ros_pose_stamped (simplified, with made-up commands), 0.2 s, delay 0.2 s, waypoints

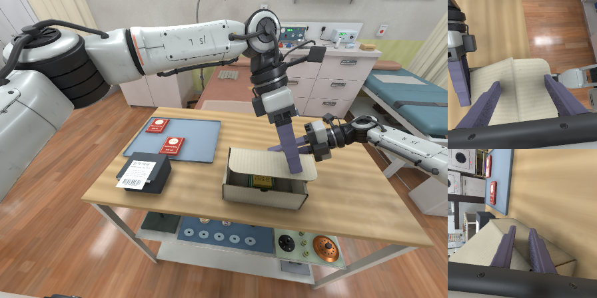R 585 -76 863, -4 86 -50, 3 -50 -87, 26. L 453 -89 987, -20 -43 -88, -97 -4 24, 84. Base. Head 11 43. Camera 151 16 1268, 72 14 -68, 19 -98 0
right_pose: {position: {x: 0.5846, y: -0.0757, z: 0.8627}, orientation: {x: -0.866, y: -0.021, z: 0.011, w: 0.500}}
right_gripper: {position: 0.0257}
left_pose: {position: {x: 0.4534, y: -0.0885, z: 0.9869}, orientation: {x: 0.718, y: -0.651, z: 0.074, w: 0.233}}
left_gripper: {position: 0.0844}
base: {forward: 0.0000, left: 0.0000, turn_left: 0.000}
head: {pan: 0.189, tilt: 0.751}

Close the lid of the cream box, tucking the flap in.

right_pose: {position: {x: 0.5838, y: -0.0758, z: 0.8625}, orientation: {x: -0.866, y: -0.021, z: 0.011, w: 0.500}}
left_pose: {position: {x: 0.4630, y: -0.0880, z: 0.9678}, orientation: {x: 0.710, y: -0.669, z: 0.131, w: 0.176}}
left_gripper: {position: 0.0843}
base: {forward: -0.0001, left: 0.0000, turn_left: 0.000}
head: {pan: 0.187, tilt: 0.751}
